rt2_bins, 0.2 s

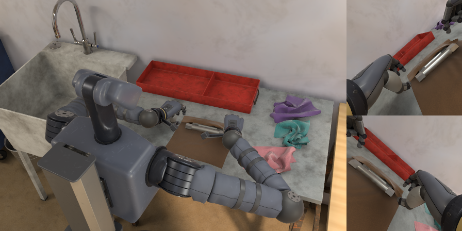R 530 -195 63, 41 15 -90, 84 31 44, 21, tips 15 22 124, 15 72 125, 7 44 74, -10 40 66, -21 39 59. L 507 19 65, 44 -7 -90, -89 12 -44, 21, tips 15 -22 125, 15 -71 125, 7 -44 74, -10 -41 65, -21 -39 59. Base. Camera -472 -558 1141, 62 39 -68, 48 -87 -6

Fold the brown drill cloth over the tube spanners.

0 120 126 138 122 145 127 187 128 126 128 128 129 128 128 128 128 128 128 128 128 128 128 121 129 138 131 146 128 189 128 130 128 128 127 128 128 128 128 128 128 128 128 128 128 128 128 128
